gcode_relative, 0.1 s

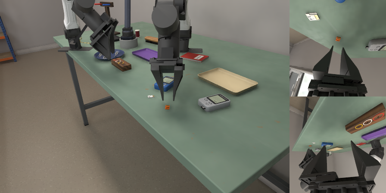R 391 48 89, -9 63 -77, -98 -18 -4, 75. L 594 294 37, 56 4 -83, -6 100 2, 27. Camera 1083 352 326, -84 -22 -50, -22 97 -5

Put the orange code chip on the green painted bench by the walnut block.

T2 G91 G1 X-0.8 Y0.1 Z-4.4 A-0.2 B0.1 C-0.1 S26.7
